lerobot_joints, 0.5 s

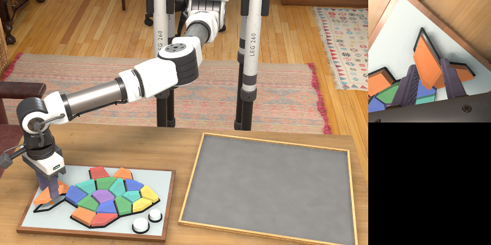R joints 4 95 99 60 81 84 -24, 787 -368 59, 0 -1 -100, -64 -77 1, 33. Torso joints 667. Base. Camera 1680 18 946, -80 -5 -60, -6 100 0
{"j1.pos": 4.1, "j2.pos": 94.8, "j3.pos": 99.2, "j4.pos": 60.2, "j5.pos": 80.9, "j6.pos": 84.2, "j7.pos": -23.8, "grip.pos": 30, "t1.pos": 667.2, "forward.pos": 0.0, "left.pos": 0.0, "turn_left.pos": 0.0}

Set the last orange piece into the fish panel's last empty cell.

{"j1.pos": 4.0, "j2.pos": 93.4, "j3.pos": 100.1, "j4.pos": 60.6, "j5.pos": 82.0, "j6.pos": 82.6, "j7.pos": -23.5, "grip.pos": 21, "t1.pos": 667.3, "forward.pos": 0.0, "left.pos": 0.0, "turn_left.pos": 0.0}
